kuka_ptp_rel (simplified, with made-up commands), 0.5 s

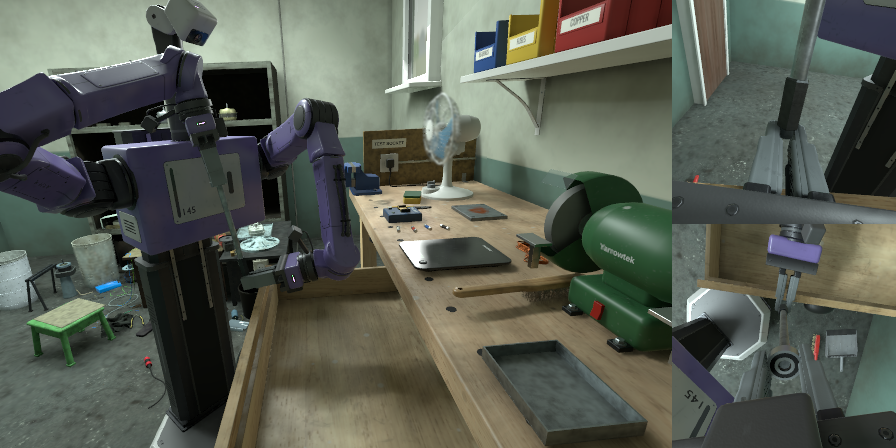R joints 114 37 114 129 -16 -126 79, 284 -62 384, 16 10 -98, 90 -43 11, 29. L joints 119 -10 17 96 85 -101 53, 320 -44 156, -72 -67 -19, -68 74 -4, 10. Torso joints 681. Camera 933 -440 501, -63 72 -30, 76 65 -4

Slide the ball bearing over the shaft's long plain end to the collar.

R: PTP_REL {A1 -0.07, A2 -0.20, A3 -0.12, A4 -0.05, A5 -0.10, A6 0.09, A7 0.05}
R: GRIP(45.8)
L: GRIP(0.0)
